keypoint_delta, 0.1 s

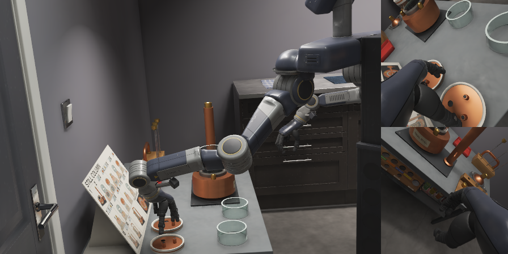R 394 648 2023, 0 100 0, -100 0 -5, 35, tips 15 22 124, 24 72 125, 6 72 125, -10 40 66, -21 39 59. L -128 692 1444, 5 99 -10, -37 -7 -93, 96, tips 15 9 124, 24 -103 125, 6 -103 125, -10 -40 66, -21 -39 60. Base. Camera 753, -2 24 97, 100 8 0

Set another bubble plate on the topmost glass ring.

R500500500505500500496500500t500500500i500500500m500500500r500500500l500500500 L497516492495499499500501497t500500500i499500500m500500500r500500500l500500500 B500500500
